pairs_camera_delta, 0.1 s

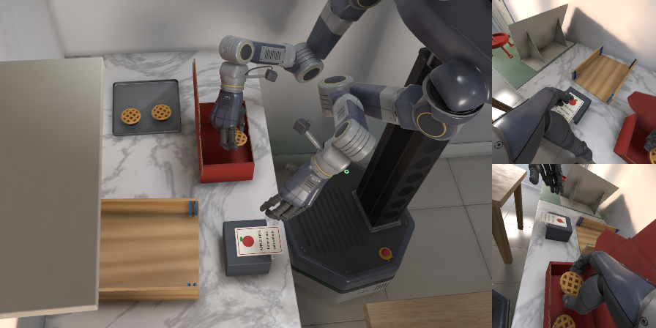R -26 -72 1479, 14 60 79, -38 77 -52, 44, tips 15 18 124, 24 77 125, 7 77 125, -10 41 59, -21 40 54. L 74 56 1285, -39 9 91, 48 -83 29, 96, tips 15 12 123, 21 -106 124, 4 -106 125, -13 -107 122, -28 -104 102. Base. Camera 1321, 6 -54 -84

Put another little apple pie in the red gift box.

R: position x=-1 y=+5 z=+7 grip=-15 thumb thumb_x=+0 thumb_y=+5 thumb_z=-1 index index_x=+0 index_y=-3 index_z=+0 middle middle_x=+0 middle_y=-3 middle_z=+0 ring ring_x=+0 ring_y=+0 ring_z=+0 little little_x=+1 little_y=+0 little_z=+1 | L: position x=+0 y=+0 z=+0 rotation rx=+0.0 ry=-0.1 rz=+0.0
